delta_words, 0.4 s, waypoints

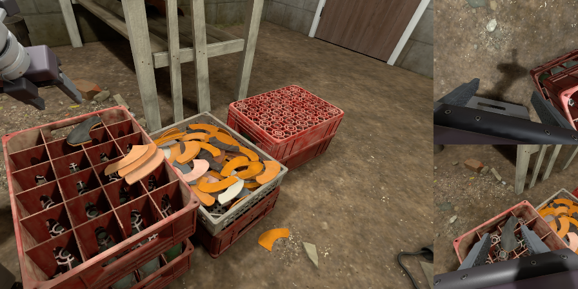R -314 283 446, -5 81 59, 96 -13 26, 64. L -599 374 436, 0 100 0, 100 0 -4, 110. Camera 705, 5 65 76, 100 -8 0

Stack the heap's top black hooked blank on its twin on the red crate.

done
